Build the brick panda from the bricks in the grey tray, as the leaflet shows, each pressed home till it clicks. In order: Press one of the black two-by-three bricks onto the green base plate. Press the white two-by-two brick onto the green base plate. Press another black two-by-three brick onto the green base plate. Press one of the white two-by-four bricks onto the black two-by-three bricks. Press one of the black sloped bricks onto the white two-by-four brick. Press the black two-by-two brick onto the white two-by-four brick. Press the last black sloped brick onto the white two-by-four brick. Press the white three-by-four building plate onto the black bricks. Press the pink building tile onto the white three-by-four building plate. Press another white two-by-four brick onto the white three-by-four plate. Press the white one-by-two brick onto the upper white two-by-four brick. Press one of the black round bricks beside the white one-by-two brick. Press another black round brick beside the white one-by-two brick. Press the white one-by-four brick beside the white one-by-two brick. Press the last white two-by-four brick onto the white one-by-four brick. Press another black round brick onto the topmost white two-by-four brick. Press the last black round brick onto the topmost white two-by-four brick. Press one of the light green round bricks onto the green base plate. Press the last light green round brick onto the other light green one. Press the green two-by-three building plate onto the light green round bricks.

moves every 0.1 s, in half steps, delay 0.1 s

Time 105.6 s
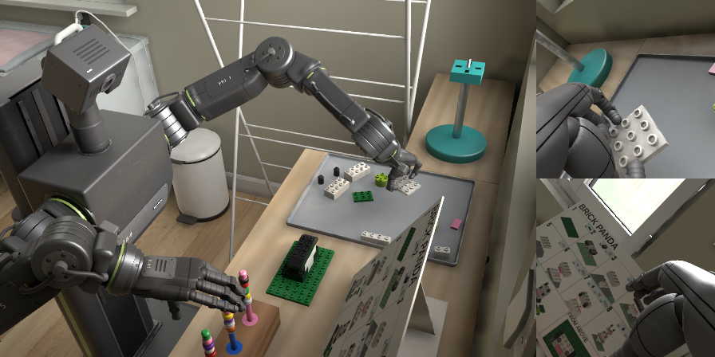C538 R468643367534594501594466502081t513490603i518589604m503590605r489590602l476588586e367645350 L562696489501600500420501441027t513487591i514433591m505462553r492465547l481464543e494632532

L407472438499548502500
L405478437499550502500
L405480437497550501500e482476515
L403484437497550501500e484476509
L403486437497548501500
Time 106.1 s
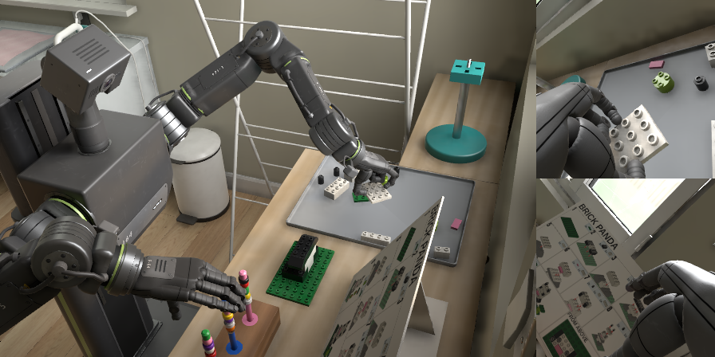C538 R468643367534594501594466502081t513490603i518589604m503590605r489590602l476588586e367645350 L543690476501600499404501472027t514486591i514432591m505462553r491464547l481464543e490626537

L404490435497548501500
L403494437497548501500
L404496435497550501500e494488487
L403498437499550502500
L403502437499550502500
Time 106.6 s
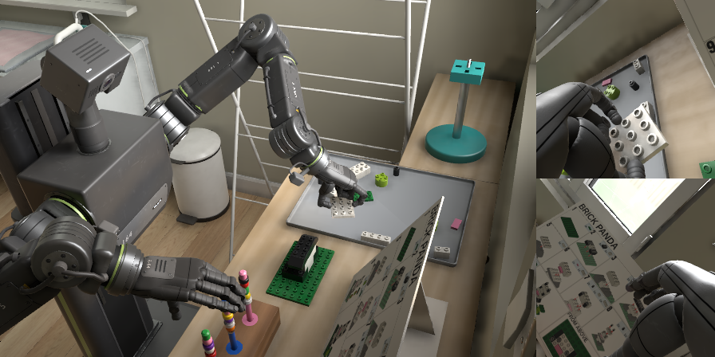C538 R468643367534594501594466502081t513490603i518589604m503590605r489590602l476588586e367645350 L523688462501600498400501507027t514486591i514432591m505462553r491464547l481464543e487622537

L403508437499548502500
L412518442497542503500
L424526450497534503500e508500465
L450530468497522501500
L472530484499512502500
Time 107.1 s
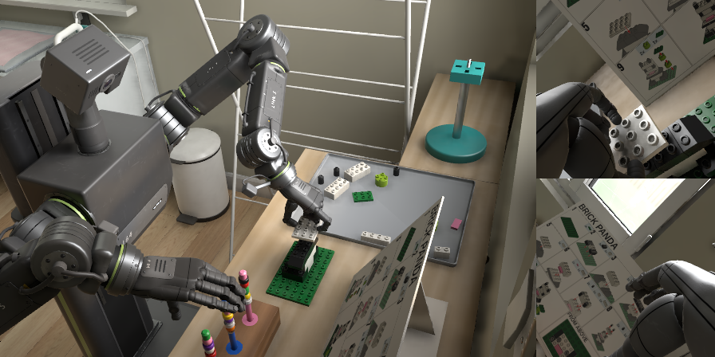C538 R468643367534594501594466502081t513490603i518589604m503590605r489590602l476588586e367645350 L504690449499600497408500539027t514486591i514432591m505462553r491464547l481464543e488621531

L491526497
L497518501
L499510502
hold
hold
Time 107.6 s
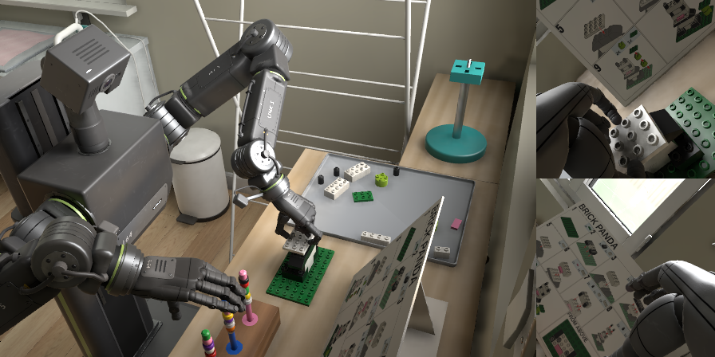C538 R468643367534594501594466502081t513490603i518589604m503590605r489590602l476588586e367645350 L500695447498600497410500544027t514486591i514432591m505462553r491464547l481464543e489622528

hold
L501502504
L501506504499498497500
L501508504
L499506504
L499506504
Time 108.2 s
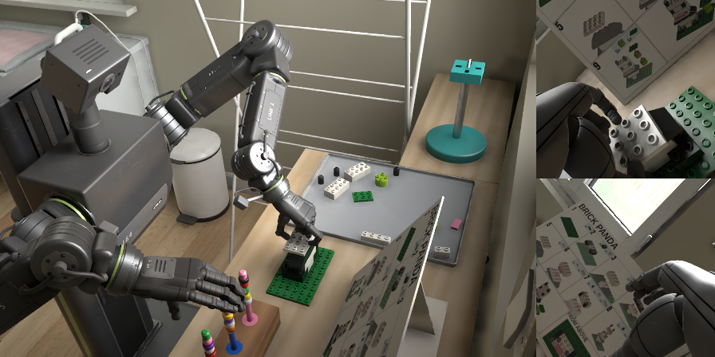C538 R468643367534594501594466502081t513490603i518589604m503590605r489590602l476588586e367645350 L501696447499600497410500543027t514486591i514432591m505462553r491464547l481464543e490623528

L499506502
L499508502
L499508502
hold
hold
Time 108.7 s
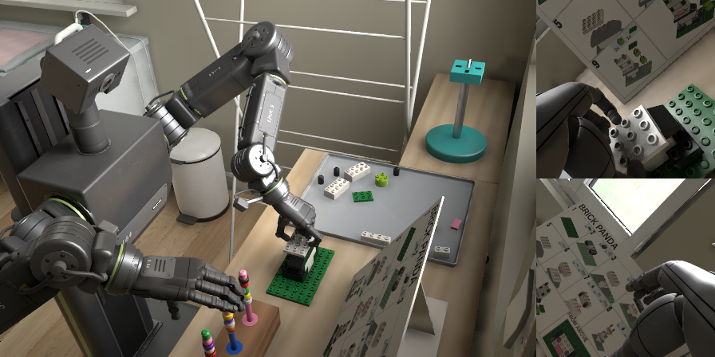C538 R468643367534594501594466502081t513490603i518589604m503590605r489590602l476588586e367645350 L501697447500600497410501543027t514486591i514432591m505462553r491464547l481464543e490623528

hold
L499504502t500495499i501506499
L499500502t500500501i500500501
Lt499501500i500499500
Lt499502500i500498500
Lt499502500i500497501
L499498502t500503502i500497503
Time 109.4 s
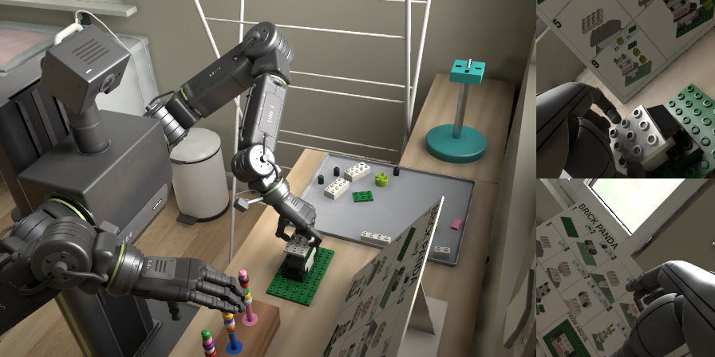C538 R468643367534594501594466502081t513490603i518589604m503590605r489590602l476588586e367645350 L501698447500600497410501543028t513487591i514431591m505462553r491464547l481464543e490623528

L497486503t500507505i499494506m500501504r500501503l501502502
L494472504i499496505m500500505l500501502
L478464514503500499500m500500505r500501506l500501504e483476511
L465468522m500500505r500500504l500501502e479472512
L465488522m500501504r500500502l501502503
L476508515502500501500m500501504r500500502l501501503
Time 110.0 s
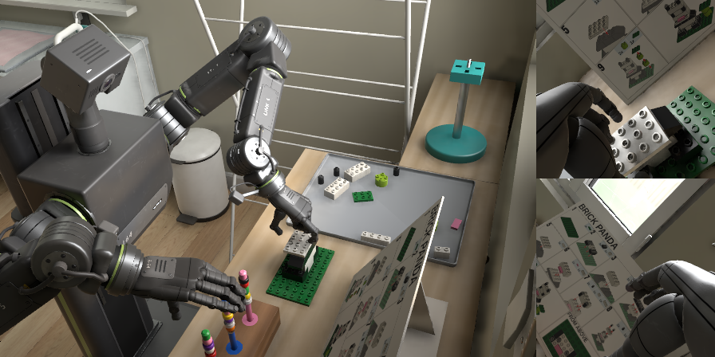C538 R468643367534594501594466502081t513490603i518589604m503590605r489590602l476588586e367645350 L498693449500600498410501543039t513495596i513425597m505463558r491466552l481466546e488620530

L489524507l501501503
L497530503
L497532501r500500501
L497532503t500501500r500500501
L499532504
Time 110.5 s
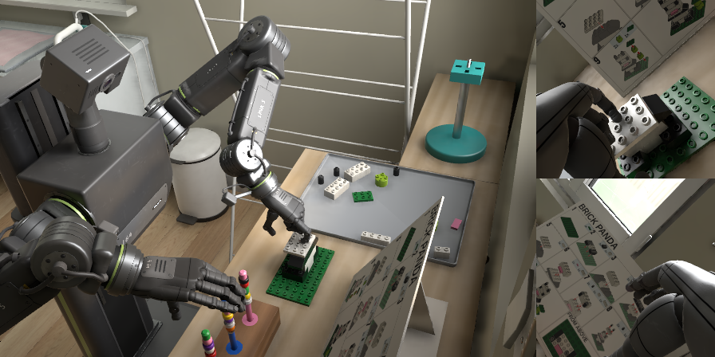C538 R468643367534594501594466502081t513490603i518589604m503590605r489590602l476588586e367645350 L495696450500600498410501543038t513495596i512425596m505464562r491466554l482468549e488620529

Lr500501501
Li501502503
hold
Li502502504
L499518504
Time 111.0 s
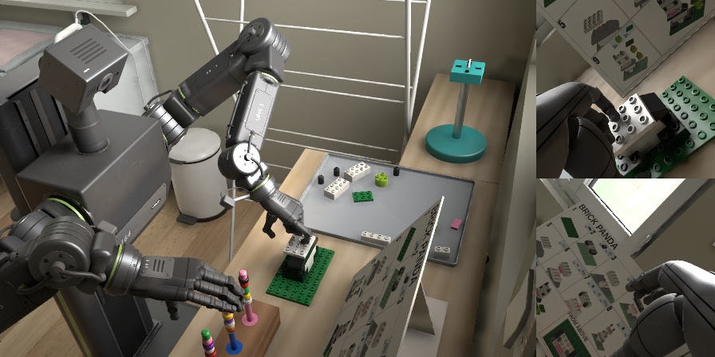C538 R467643367534594501594466502081t513490603i518589604m503590605r489590602l476588586e367645350 L495697450503600497410504543039t513496596i512425594m505464562r491466555l482468550e489621528

L499500504i502502505
L499478502
L501458503e482478515
L499446502i501502502
L497454503i500500498
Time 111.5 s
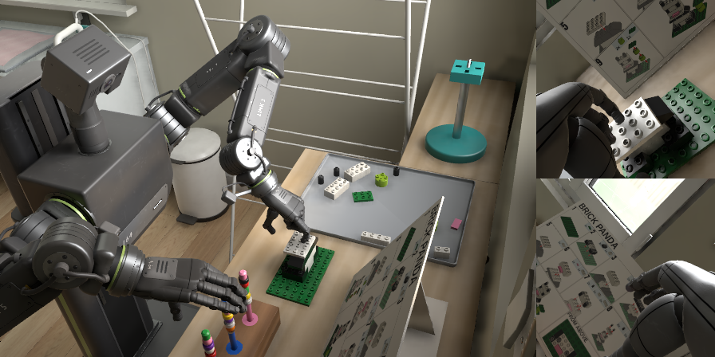C538 R468643367534594501594466502081t513490603i518589604m503590605r489590602l476588586e367645350 L495693450500600498410501543038t513496596i514426599m505464562r491466555l482468550e488620530

Li499499498
hold
Li499499499
hold
hold
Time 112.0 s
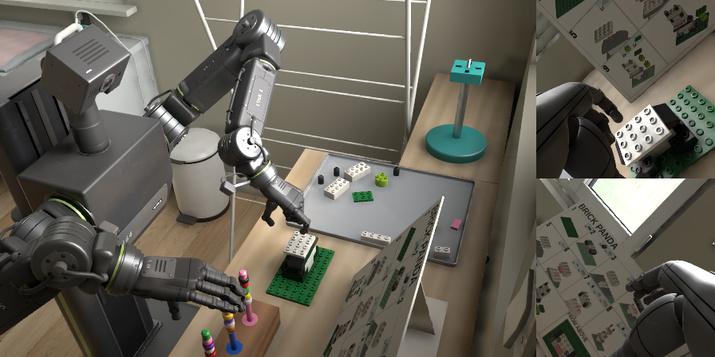C538 R468643367534594501594466502081t513490603i518589604m503590605r489590602l476588586e367645350 L495689450500600498410500543039t513496596i513426597m505464562r491466555l482468550e485617531

hold
hold
L499500504
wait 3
L509490505t500497497i500503497
L525484509t500492495i500508495
L554480517t501488495i501511495
L581484522500502500500t501489497i501510497
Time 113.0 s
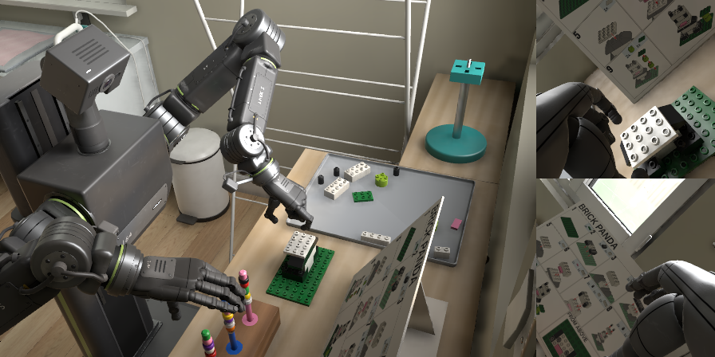C538 R468643367534594501594466502081t513490603i518589604m503590605r489590602l476588586e367645350 L496688451500600498410500543034t513493594i513429594m505464562r491466555l482468550e485618533

L608490529501504498500i501506499e509528541
L622496534t500497500i500505500e510532537
L629502537499504497500i500503500e512536532
L632506535499504497500e520550528
L632510535499504496500t500499500i500501500e526558522
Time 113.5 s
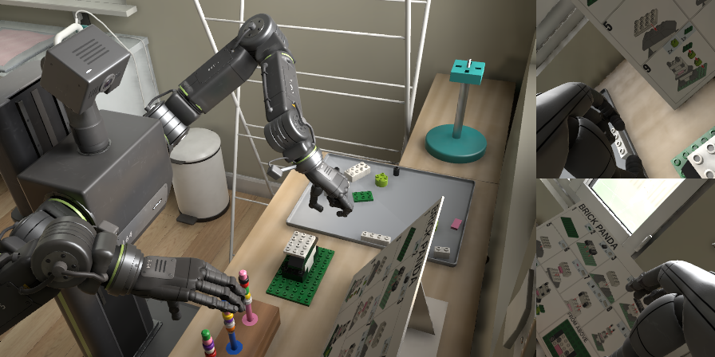C538 R468643367534594501594466502081t513490603i518589604m503590605r489590602l476588586e367645350 L521686457499600499411500545017t514482591i514441592m505464562r491466555l482468550e487623541

L633514538499504496500t500500499i500502499e526556511
L631518537499504496500t501496498i501505498m500500499r500500499l500499499e523548500
L631522537t500499500i500501500m500499500r501500500l500500501e524542487
L630524535499504496500t501496499i501503499m500500499r500500499l500499500e525542477
L629528532499504496500t500500501i499497501m500500501r500500501l500500501e528546467
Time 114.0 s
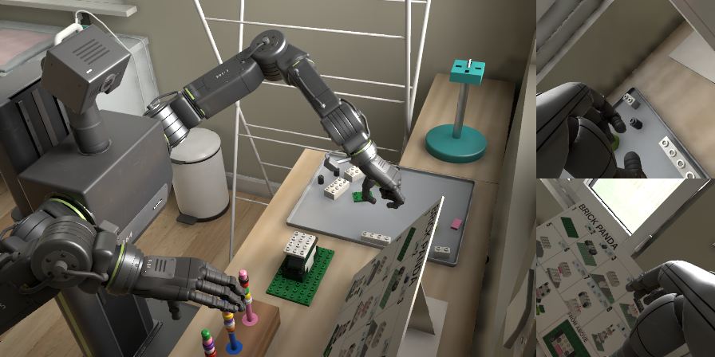C538 R468643367534594501594466502081t513490603i518589604m503590605r489590602l476588586e367645350 L549690464501600498412501548014t514480590i514444591m505463562r492466555l482467550e492634543

L629532532499504496500e530550457
L626538533499504497500e531558447
L620546531499504497500i500499500
L613552529499504496500
L590560523
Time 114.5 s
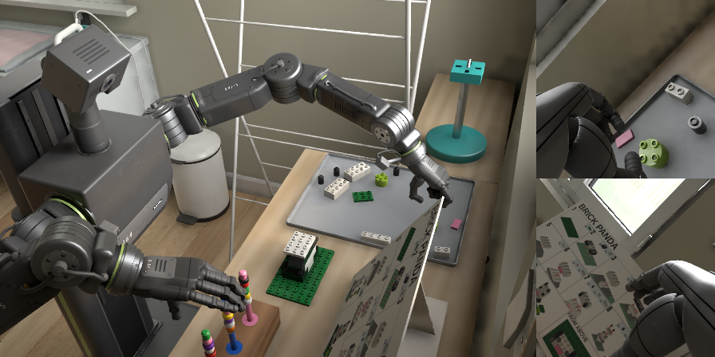C538 R468643367534594501594466502081t513490603i518589604m503590605r489590602l476588586e367645350 L576697471501600498414502551014t514479591i514441591m505464563r492467556l482467550e498645534

L564562518499502496500
L535554510
L515542505
L502524501
hold
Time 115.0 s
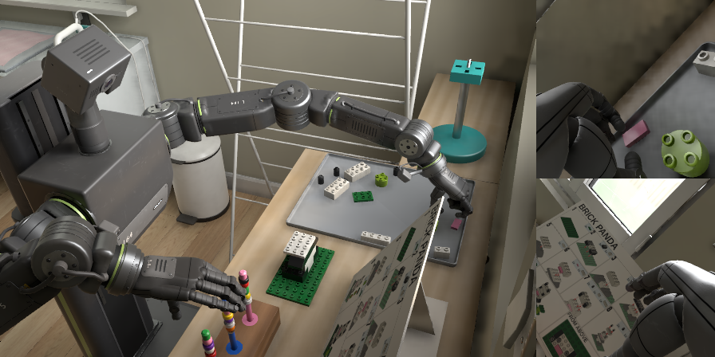C538 R468643367534594501594466502081t513490603i518589604m503590605r489590602l476588586e367645350 L587709474503600498415503552014t514479591i514442591m505464563r492467556l482467550e502658524

hold
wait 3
L498498499
hold
hold
hold
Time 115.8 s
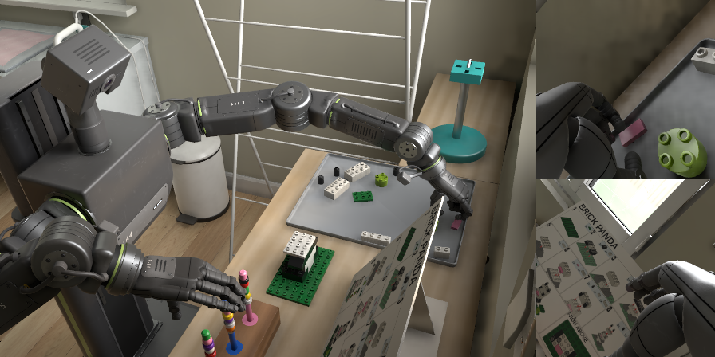C538 R468643367534594501594466502081t513490603i518589604m503590605r489590602l476588586e367645350 L587710474503600498415504552014t514479591i514442591m505464563r492466556l482467550e502659523

L497506501
L497514503
L497520503
L497518501
L497512501
hold
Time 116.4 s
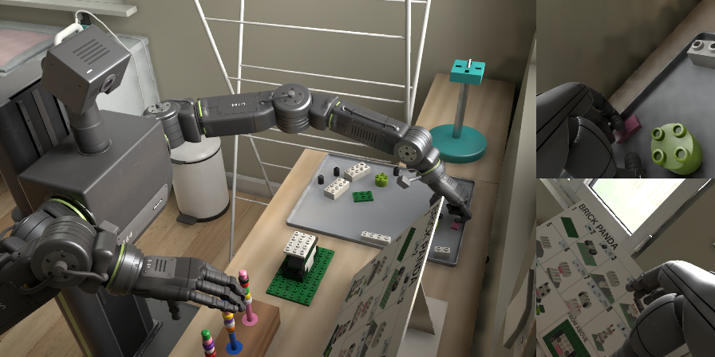C538 R468643367534594501594466502081t513490603i518589604m503590605r489590602l476588586e367645350 L587713474503600498415504552014t514479591i514442591m505464563r492466556l482467550e502660523

L494502504i500500501
L488502509
L484502516
L478502522
L474502525e494484542
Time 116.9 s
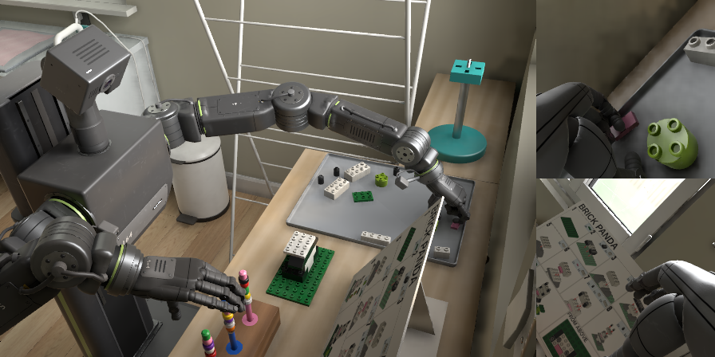C538 R468643367534594501594466502081t513490603i518589604m503590605r489590602l476588586e367645350 L586713475503600498415504552014t514479591i514442591m505464563r492466556l482467550e501660526

L471502528e494478542
L474500525
L478498522
L485498514
L490498509
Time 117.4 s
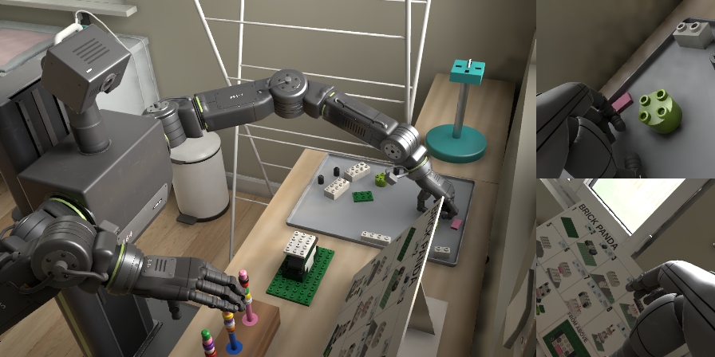C538 R468643367534594501594466502081t513490603i518589604m503590605r489590602l476588586e367645350 L581713480503600498415504552014t514479591i514442592m505464563r492467556l482467550e500656535

L496492505
L497484501
L504470495501502503500
L512462489503506503500
L520468486502508505500
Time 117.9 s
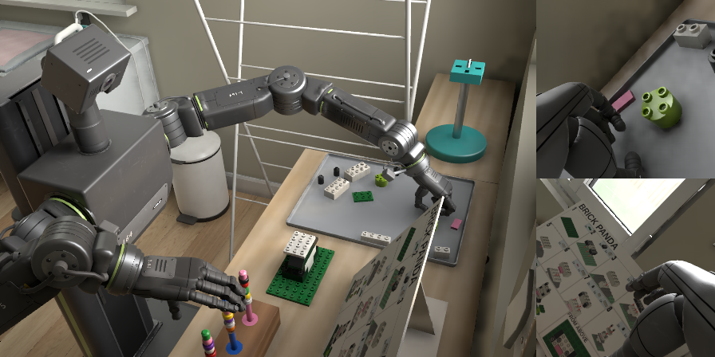C538 R468643367534594501594466502081t513490603i518589604m503590605r489590602l476588586e367645350 L581711480503600498415504552014t514479591i514442592m505464563r492466556l482467550e499654536

L520482484502508505500
L515494488501506503500
hold
hold
hold
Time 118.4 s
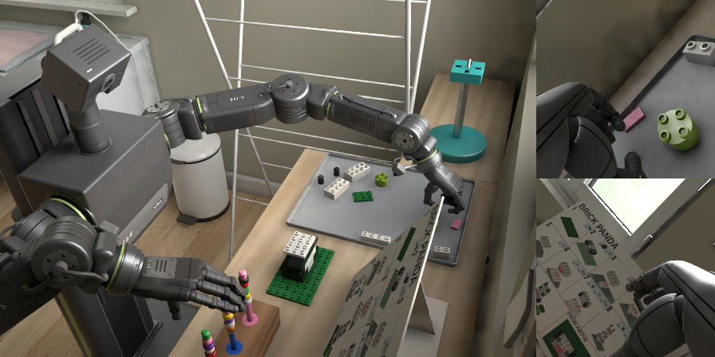C538 R468643367534594501594466502081t513490603i518589604m503590605r489590602l476588586e367645350 L584708478500600500417500556014t514479591i514442592m505464563r492466556l482467550e501656528

L495496507496502492500
L494496513492504487500
L492494516487506483500
L492494516487506483500
L494494511489504488500
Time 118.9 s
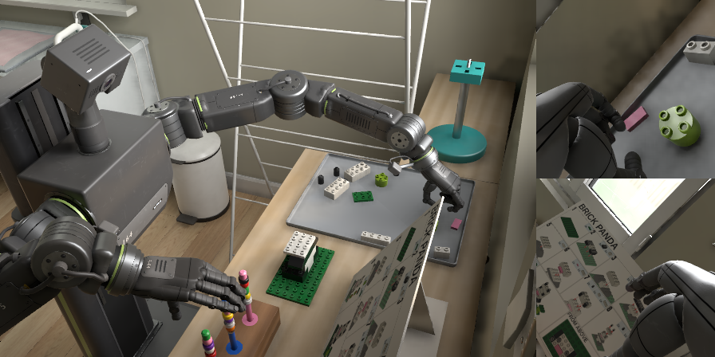C538 R468643367534594501594466502081t513490603i518589604m503590605r489590602l476588586e367645350 L584707479506600496419507558014t514479591i514442592m505464563r492466556l482467550e500656534

hold
hold
L497500501
hold
hold
Lt511494502i500493502m500500505
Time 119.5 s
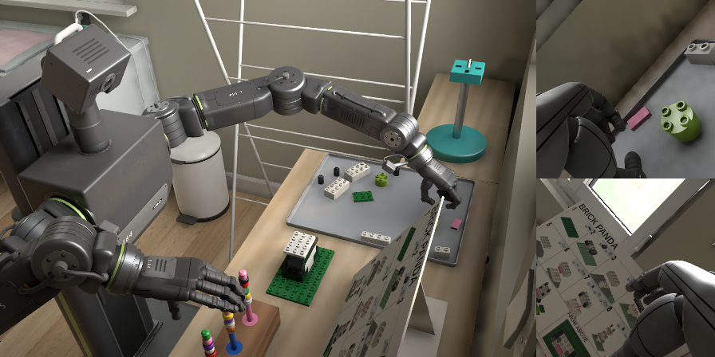C538 R468643367534594501594466502081t513490603i518589604m503590605r489590602l476588586e367645350 L584707480511599492420514559014t514479591i514442592m505464563r492467556l482467550e499656539

Lt531480500i500471506m499491526r500501512l500501505
Lt540464491i502450498m498455542r497480539l497493525
Lt532452478i505449489m498418525r494437541l489464537
Lt506450471i507466484m500417497r494412512l484434519
Lt492464477i507488492m500447480l485438499
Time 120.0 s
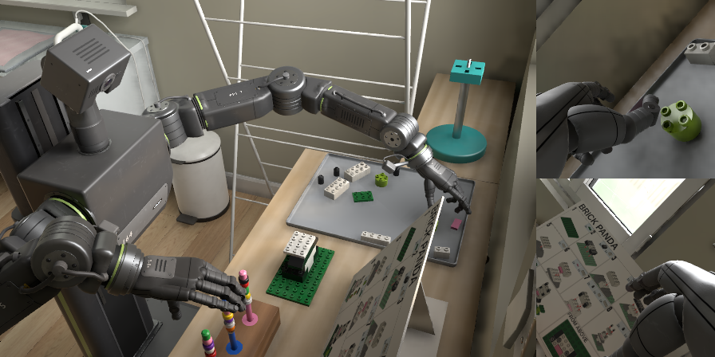C538 R468643367534594501594466502081t513490603i518589604m503590605r489590602l476588586e367645350 L584707480511599492420514559031t559440580i517389590m503406606r487432602l475451584e499656539

Lt491482487i504496496m501489492r500474488l494469491
Lt495496498i503502502m500506505r500497497l499493495
Lt496506508i502509508m500546518r501524514l501506504
Lt491513514i502520515m500581495r504565507l507535509
Lt483517514i502518513m501580462r506582474l514562490
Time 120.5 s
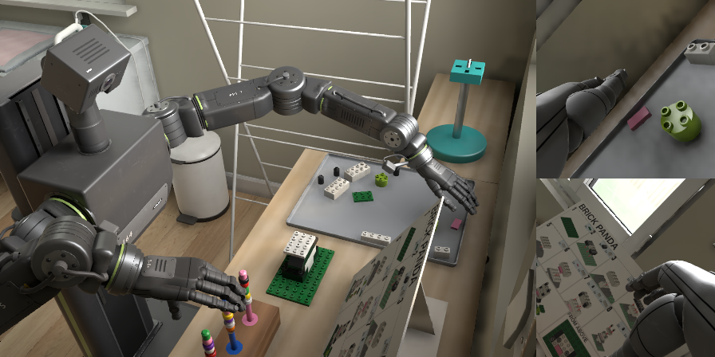C538 R468643367534594501594466502081t513490603i518589604m503590605r489590602l476588586e367645350 L584707480511599492420514559010t547417568i523387589m503401605r486396595l466407580e499656539

Lt481514509i501517510m503547448r505560453l514557466
Lt487508503m502512467r502523455l512530462
Lt493502499m499500487l506505476
Lt499502501m500499495r500499493l501500493
L497500501t500502501l500500496
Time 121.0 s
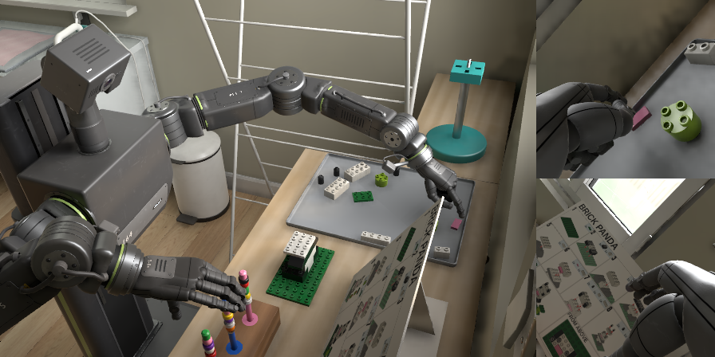C538 R468643367534594501594466502081t513490603i518589604m503590605r489590602l476588586e367645350 L584707480511599492420514559000t527432578i525407602m505467556r491469552l482469550e499656539

L497512501r500500498l500499497
L497524503r500500499
L499530504
L499528502
L497520501
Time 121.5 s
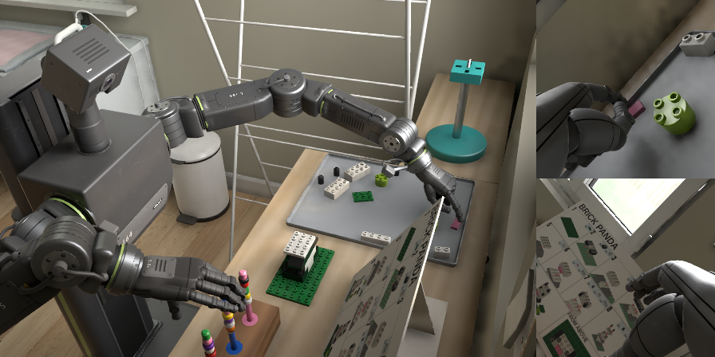C538 R468643367534594501594466502081t513490603i518589604m503590605r489590602l476588586e367645350 L584711480511599492420514559000t528435580i525407602m505466553r492469550l482468546e499658539

hold
L495504502
L492502506i499501500
L486502510
L480500516i499503501e493484521
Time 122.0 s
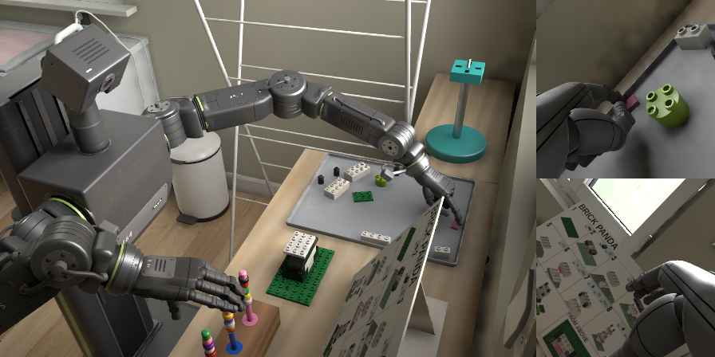C538 R468643367534594501594466502081t513490603i518589604m503590605r489590602l476588586e367645350 L583713480511599491420514558000t528435580i525406601m505466553r492469550l482468546e499659539

L473500522i500503501e490480528
L470500526e488486534
L471500524i500503502
L474498521i500503502
L480498514i500501501
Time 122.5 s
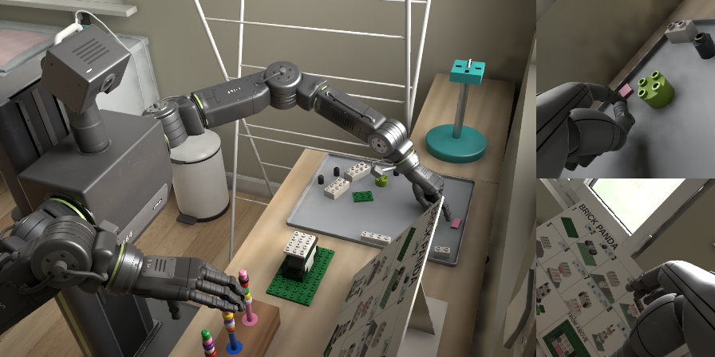C538 R468643367534594501594466502081t513490603i518589604m503590605r489590602l476588586e367645350 L578713485512599492420514559000t528435580i524408602m505466553r492469550l482468546e497656546

L488496509
L494490504i500499499
L501480498502500501500
L512462483504498506500
L526446467509496512500
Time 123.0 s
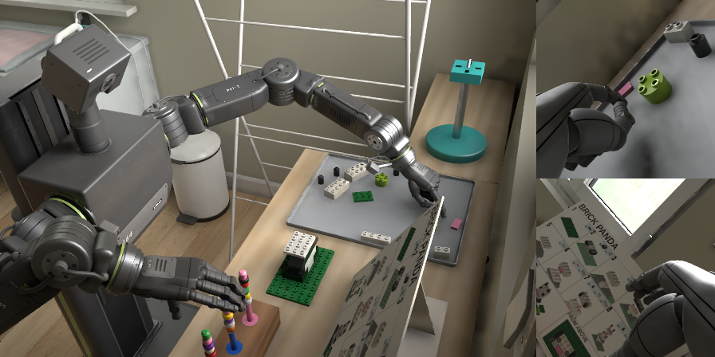C538 R468643367534594501594466502081t513490603i518589604m503590605r489590602l476588586e367645350 L576711486511599492420514559000t528435580i524408602m505466553r492469550l482468546e496655549

L538452452511494517500
L542470447513494517500
L529488459510496514500
L514496477
hold
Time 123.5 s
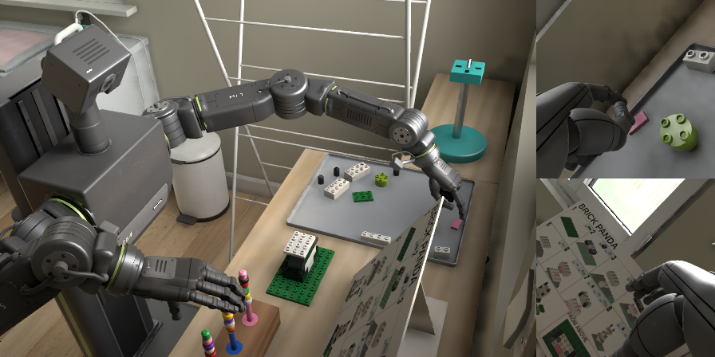C538 R468643367534594501594466502081t513490603i518589604m503590605r489590602l476588586e367645350 L583704477500600500417500556000t528435580i524408602m505466553r492469550l482468546e500654531

hold
hold
L500506506494504492500
L501514509490508486500
L504522514484512478500
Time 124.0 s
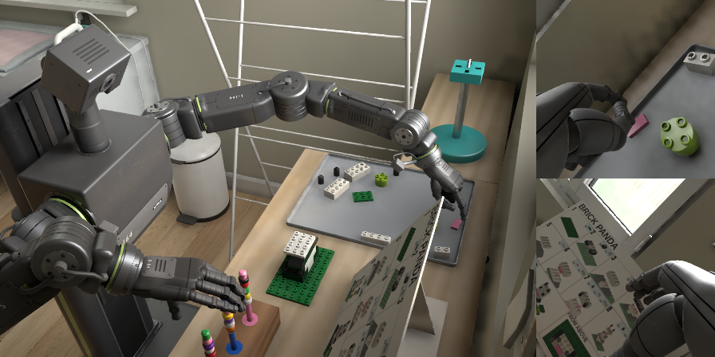C538 R468643367534594501594466502081t513490603i518589604m503590605r489590602l476588586e367645350 L584705477502600499418502557000t528435580i524408602m505466553r492469550l482468546e501655529

L503526516479514474500e492526554
L505528517476516471500
L503528516476514472500
L502526513480512478500
L500522511486508485500
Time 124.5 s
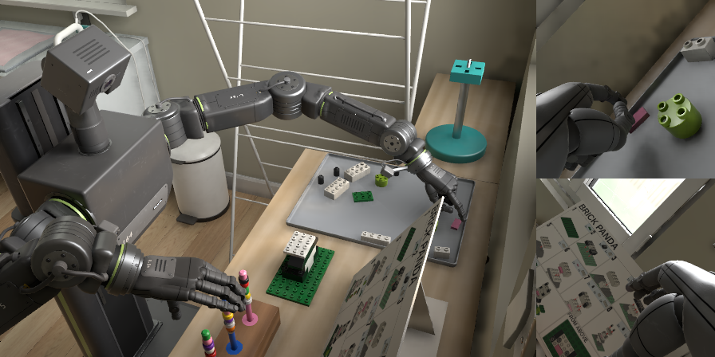C538 R468643367534594501594466502081t513490603i518589604m503590605r489590602l476588586e367646350 L585710479519597483427526563000t528435580i524408602m505466553r492469550l482468546e499660540

L498520506493504491500
L499518502
L498514499
L498510499
L496504501
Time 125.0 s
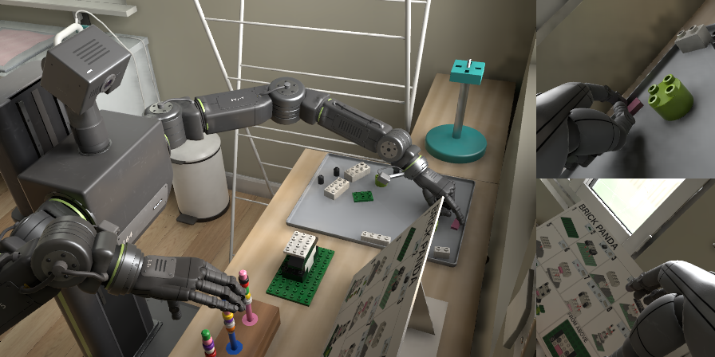C538 R468643367534594501594466502081t513490603i518589604m503590605r489590602l476588586e367645350 L586714480524595478430532564000t528435580i524408602m505466553r492469550l482468546e498666544

L495504502
L492504504
L492504506i500502501
L491502507
L491502507
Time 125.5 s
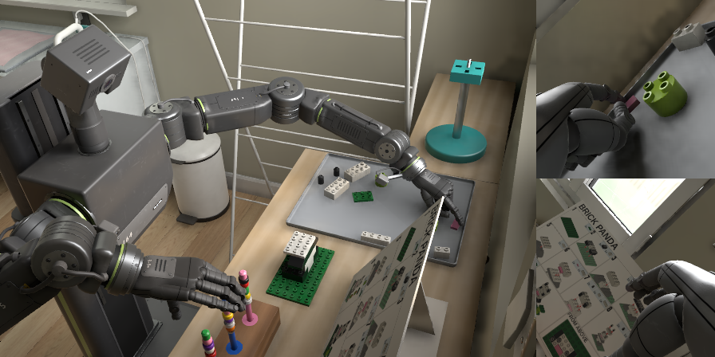C538 R468643367534594501594466502081t513490603i518589604m503590605r489590602l476588586e367645350 L585715480524595478430533563000t528435580i524405601m505466553r492469550l482468546e498666544

Li500504502
Li500505502
Li500506503
Li500507503
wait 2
L495500502
L492502506i500507503
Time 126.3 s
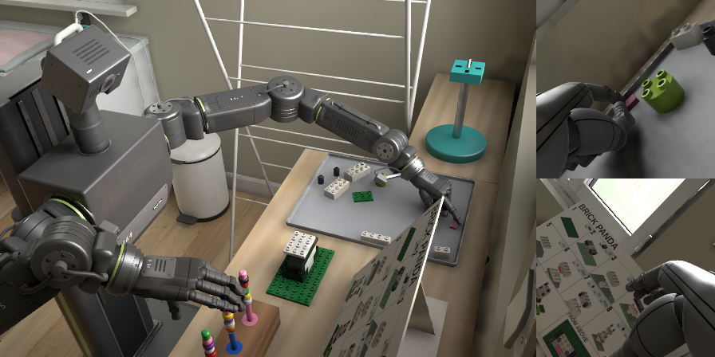C538 R468643367534594501594466502081t513490603i518589604m503590605r489590602l476588586e367645350 L584715481524594478430533563000t528435580i524404601m505466553r492469550l482468546e497666546

L487502508i500508503
L484502509i500508503
L483502511i500509503
L486502510
hold
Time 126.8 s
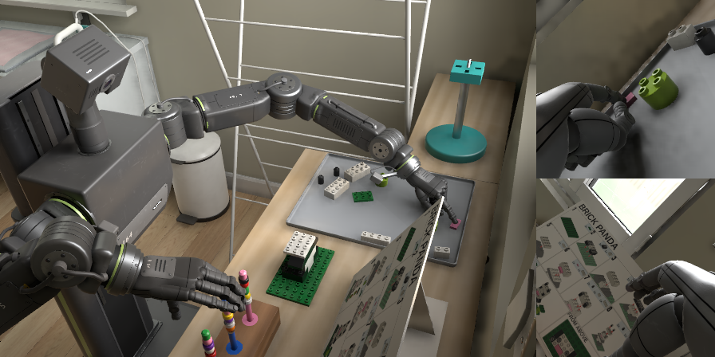C538 R468643367534594501594466502081t513490603i518589604m503590605r489590602l476588586e367645350 L582715483525594478430533563000t528435580i525405601m505466553r492469550l482468546e496665548

Li499509503
Li499510503
L497504503
Li499511502
hold
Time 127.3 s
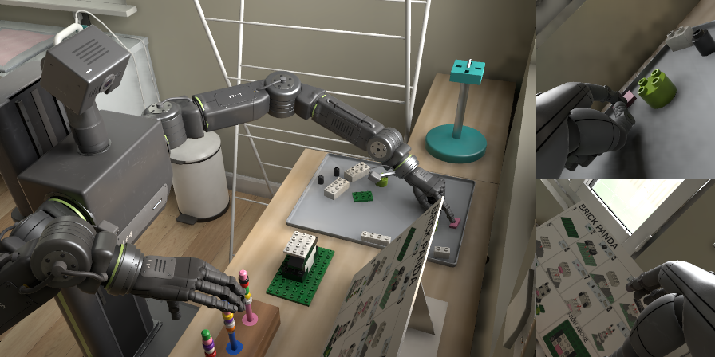C538 R468643367534594501594466502081t513490603i518589604m503590605r489590602l476588586e367645350 L581715483525594478430533563000t528435580i525407602m505466553r492469550l482468546e496664549

L499502502i499510502
L500498500i499511502
L503496499i499510502
L503494499
L503490499i499507502
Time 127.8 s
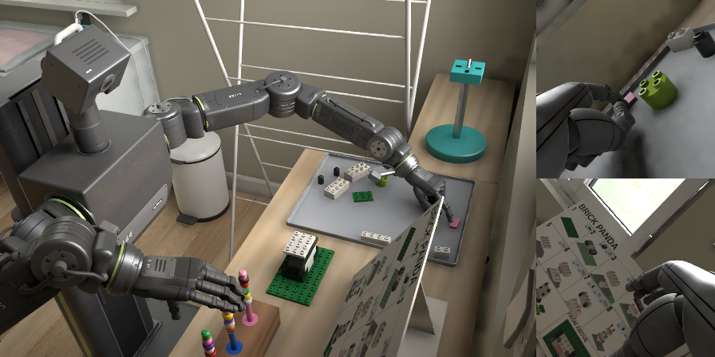C538 R468643367534594501594466502081t513490603i518589604m503590605r489590602l476588586e367645350 L582714483524594478430533563000t528435580i524413602m505466553r492469550l482468546e496664549

L505484498i498505502
L505484498i499502502
L503488497i500495500
Li501492498
Li501491497
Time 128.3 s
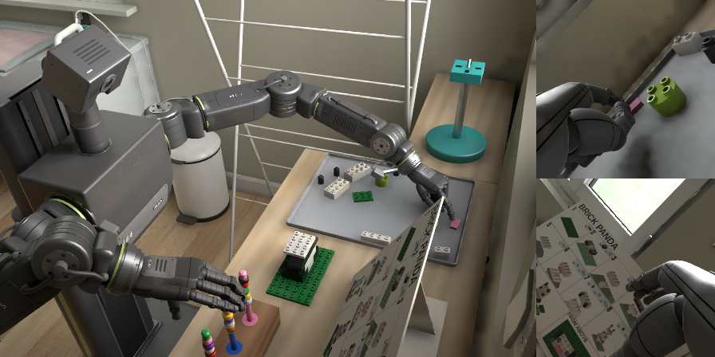C538 R468643367534594501594466502081t513490603i518589604m503590605r489590602l476588586e367645350 L583712482524595478430532564000t528435580i523415604m505466553r492469550l482468546e496664548

hold
hold
L504496489505508504500
L507494475509518510500
L508494465512524513500
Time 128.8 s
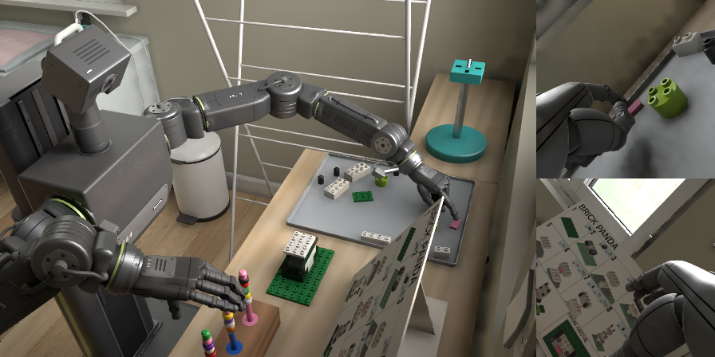C538 R468643367534594501594466502081t513490603i518589604m503590605r489590602l476588586e367645350 L583712481523595479431531566000t528435580i524408602m505466553r492469550l482468546e496664548

L507498462514526513500
L505498474
L501498485505510504500
L499498497
hold
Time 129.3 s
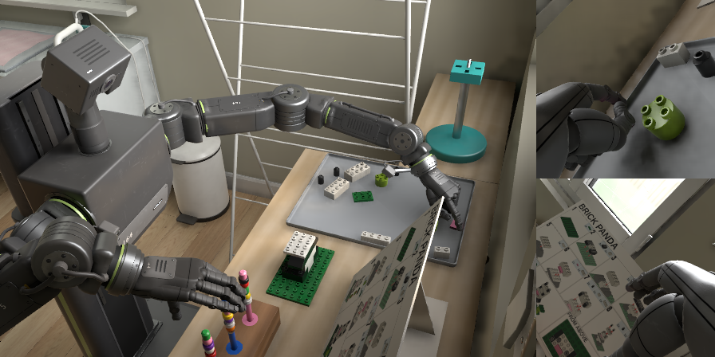C538 R468643367534594501594466502081t513490603i518589604m503590605r489590602l476588586e367645350 L584712476513598484439521576000t528435580i524408602m505466553r492469550l482468546e500666535

hold
L498504506
L495510507
L495512507
L496510505
L499506504
